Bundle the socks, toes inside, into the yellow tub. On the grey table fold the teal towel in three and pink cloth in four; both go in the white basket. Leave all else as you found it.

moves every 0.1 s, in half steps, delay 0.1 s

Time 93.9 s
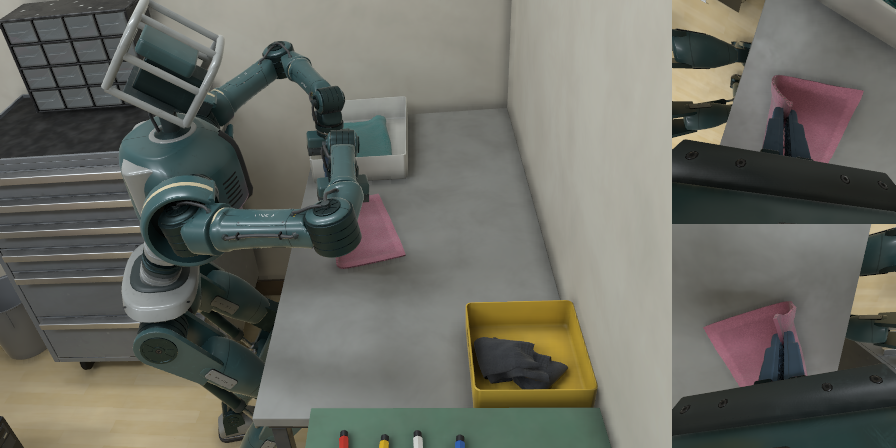C535 R482717549488599498402488486003e482662476 L473717603487599498598513515004e445660670

R576540516500496511500 L570540516498496510500
R576546516498496510500 L569546515498496510500
R572550515498496510500 L565552516498498510500
R565552513498496510500 L559554516498498507500
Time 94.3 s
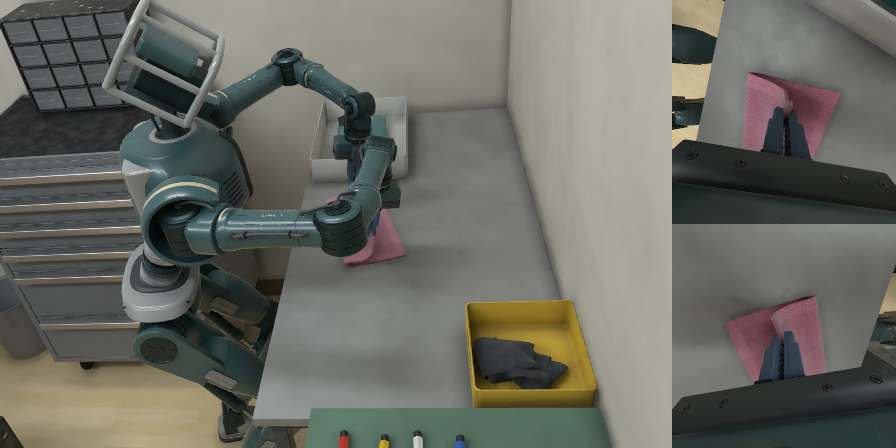C535 R497726553480598497404480483003e484669485 L488726606480598496596521517004e451666665

R551548510 L546548511498498507500
R535538508500498503500 L531536507
R520520503 L516520502
hold
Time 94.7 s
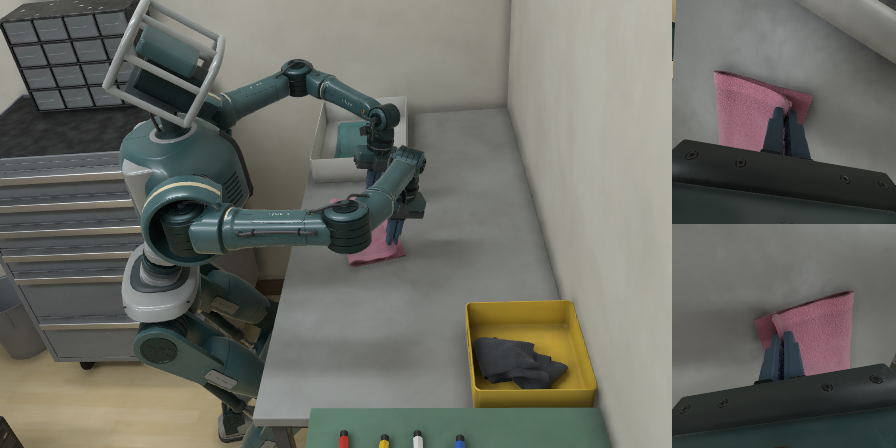C535 R507735555475597496405475482003e486674491 L497735608476597495595525518004e454670661

hold
L499500501
hold
hold
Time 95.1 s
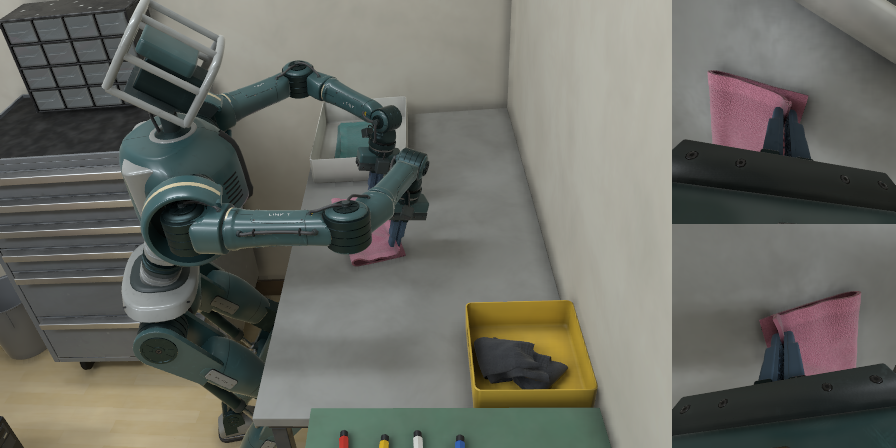C535 R507735555476597496405475482003e486673491 L497735608476597495595524518004e454670661

hold
L499500501
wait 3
R500500500500500500540 L500498500500498500540
R500498500500500500540 L500498500500498500540
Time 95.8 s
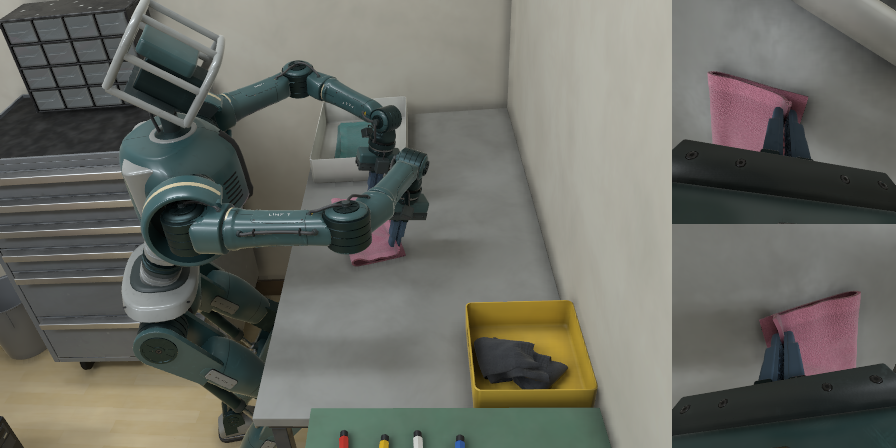C535 R507735555476597496405475482007e486673491 L497735608476597495595524518011e454670661

R500496500500500500540 L500496500500500500537
R500494500500500500532 L501494501
R508484500 L508482503
R516470499500498500500 L515470505500498500500
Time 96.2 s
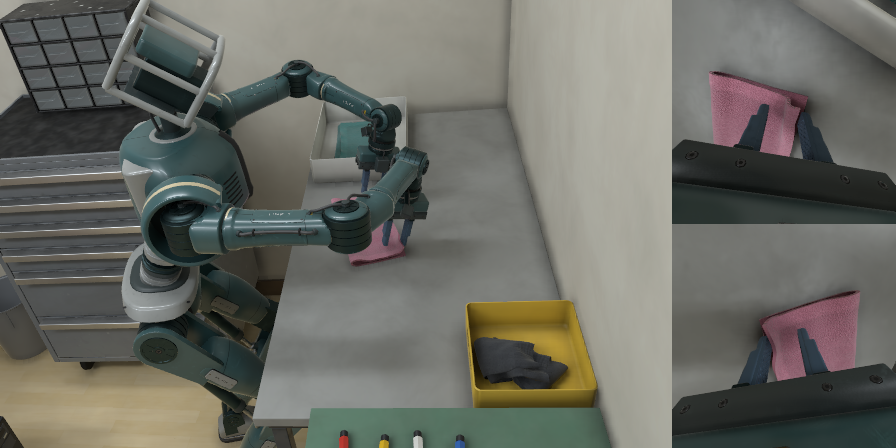C535 R508733555476597496405475482043e486673491 L497733608476597495595524518047e454669661

R513458499504490499500 L521458502503490500500
R502454496507478496500 L520452498508478500500
R480466491516458491500 L519462488516458502500
R462484489520438486500 L519478476523438501500e518472467
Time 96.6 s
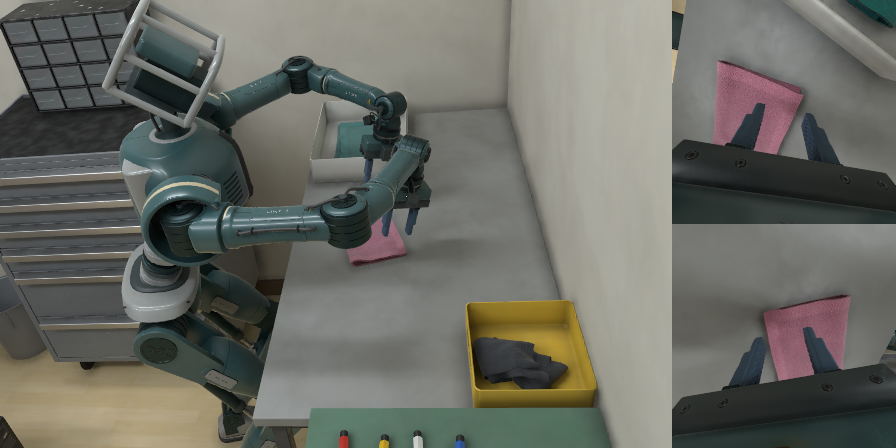C535 R508725554480598498408480465048e485669488 L501725608477597497591523535048e456665658

R452496487523428484500e486498439 L518492469526428498500
R449498490522426482500e485494443 L519492465526426495500
R445500489519424479500 L520494451524426496500
R444504484516424479500 L519498435524426496500
